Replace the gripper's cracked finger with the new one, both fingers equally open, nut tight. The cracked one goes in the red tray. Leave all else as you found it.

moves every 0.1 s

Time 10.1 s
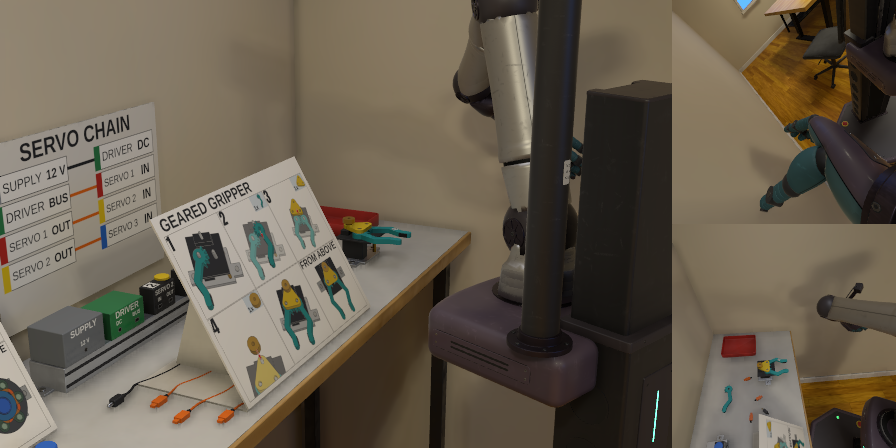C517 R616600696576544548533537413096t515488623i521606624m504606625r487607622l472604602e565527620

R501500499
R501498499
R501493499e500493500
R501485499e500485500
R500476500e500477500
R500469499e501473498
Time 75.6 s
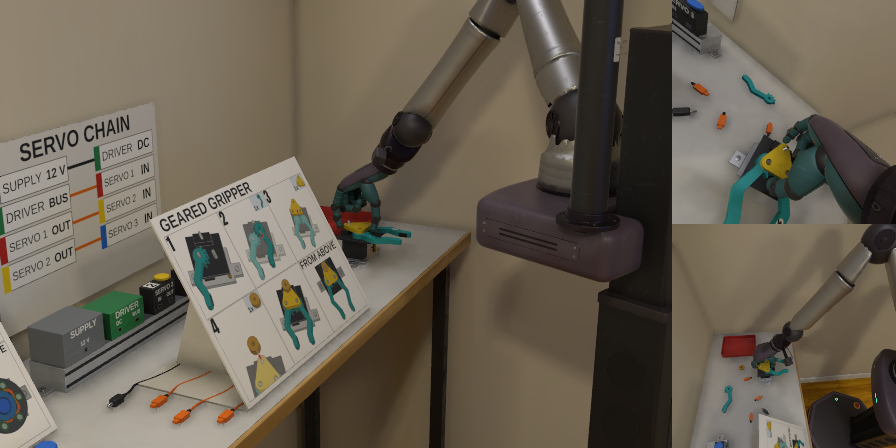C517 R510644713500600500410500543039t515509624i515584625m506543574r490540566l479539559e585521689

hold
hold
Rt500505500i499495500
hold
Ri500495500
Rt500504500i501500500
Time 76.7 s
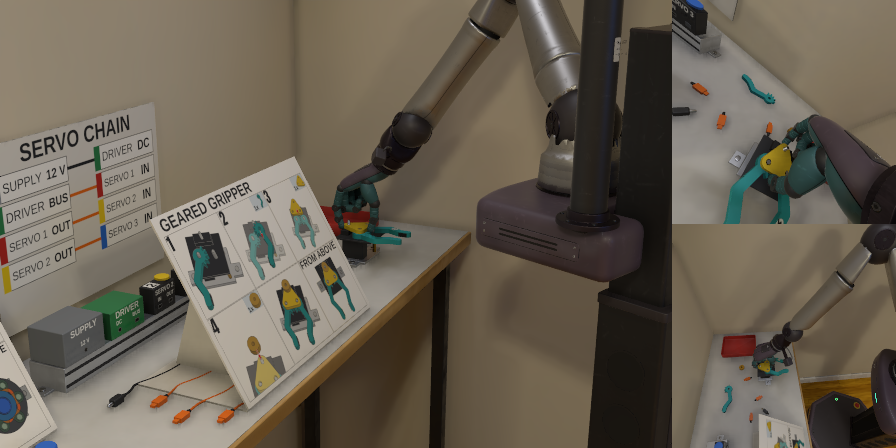C517 R510644713500600500410500543031t515515624i515579625m506543572r490540564l478539558e585521689

Rt501510499i501489499m500500497r500500497
R501498499m500500497r500500497l501501498
R500496499m500500497l500501498
R500494499m500500497r500500497l500500498
R501492499m500500497r500500497l500500498
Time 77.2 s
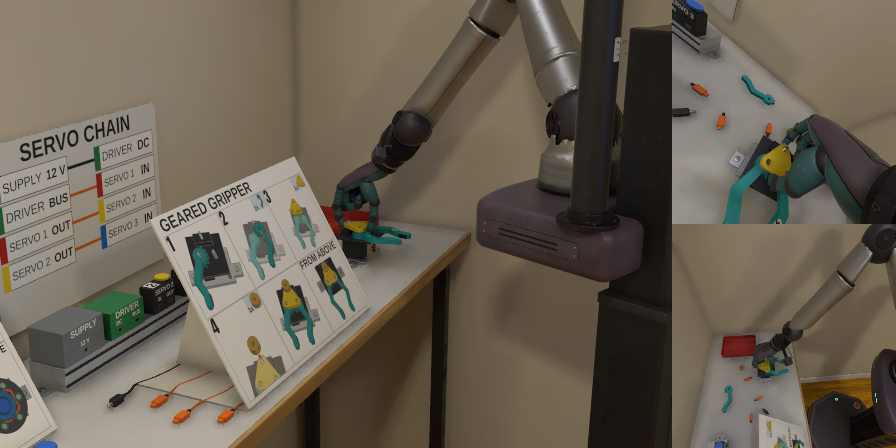C517 R510643713500600500410500543031t515515624i515578626m506544567r490540560l479540554e585520688

R501490499
R501487499t501510499m500500497r500501498l500501498
R500484500
R497483503
R493483508t500510499m500501498r499501499l500501499
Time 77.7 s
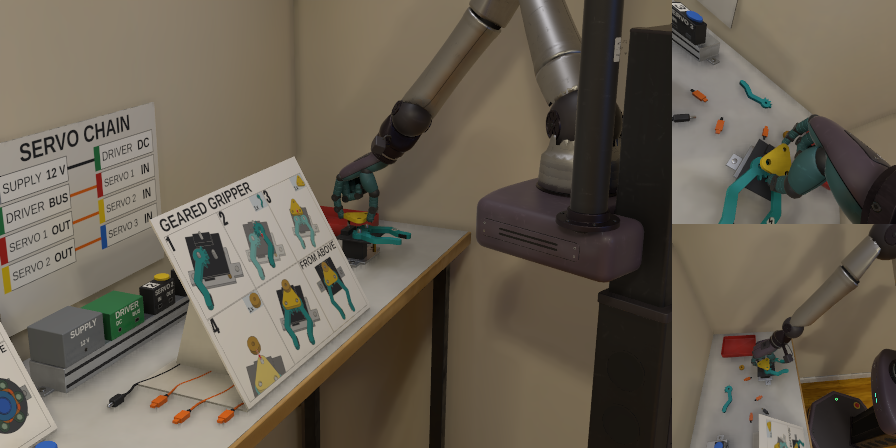C517 R509638714500600500410500543031t515515624i515578626m506544564r491541558l479541552e584516685

R484487516
R474491525
R465495533m500501500r500501499e461509496
R460498538
R461500536
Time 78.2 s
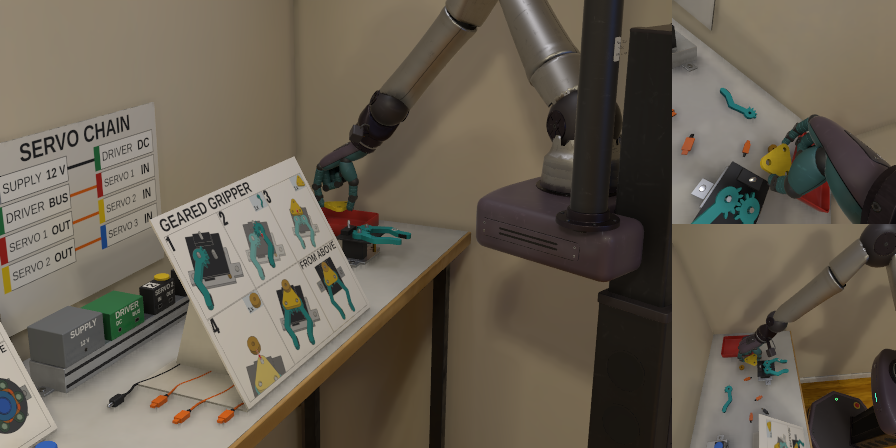C517 R498636725500600499410500543032t515515624i515578626m506545563r490542556l478542551e574517682

R466500531
R477500522501501500500
R486499514
hold
hold
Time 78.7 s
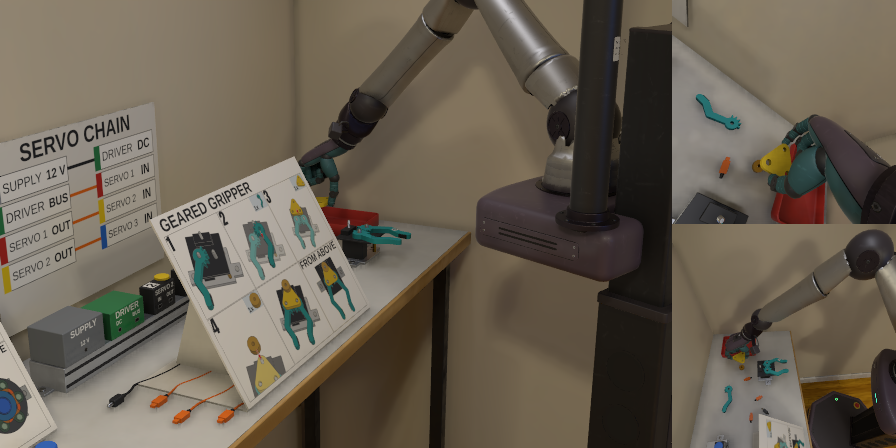C517 R489636733500600500410500544032t515515624i515578626m506545563r490542556l478542551e563522682

hold
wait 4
R500501500
R500503500
R500507500
R500511499
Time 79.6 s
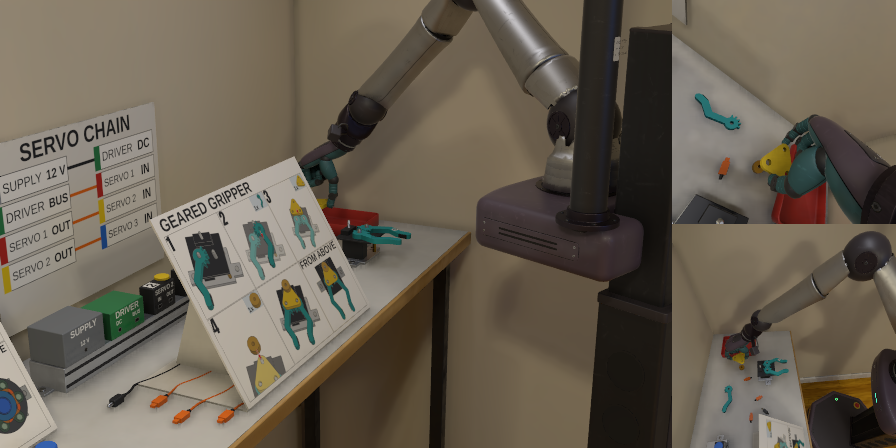C517 R489637733500600500410500544032t515515624i515578626m506545563r490542556l478542551e563523682

R500515500
R500518500
R500520500499500500500
R500520500
R500521500
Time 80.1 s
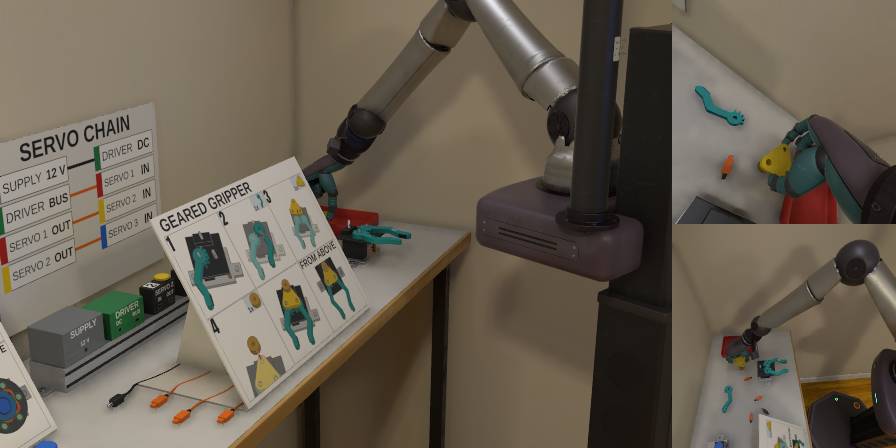C517 R489645733501600499410501544032t515515624i515578626m506545563r490542556l478542551e562528686

R500521500
R500521500
R500519500
R500518500
R501516499
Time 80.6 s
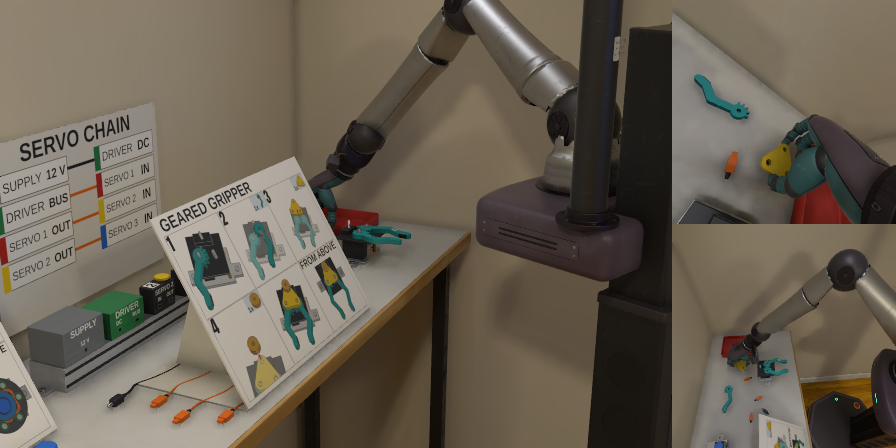C517 R488653733501600499410501544032t515515624i515578626m506545563r490542556l478542551e562534690

R501513499
R501509500
R501506500
R501503500
hold
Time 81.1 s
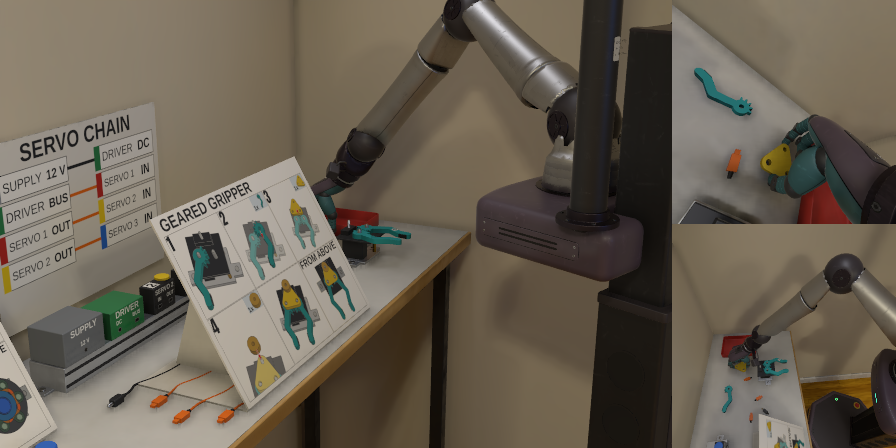C517 R488656733500600499410501544032t515515624i515578626m506545563r490542556l478542551e562538692

hold
Rt501508499i500492499
R501499499t500503500i500497500
R501495499t500499500i500501500
R501490499t500497500i501503500
R501480500t500495500i500505500
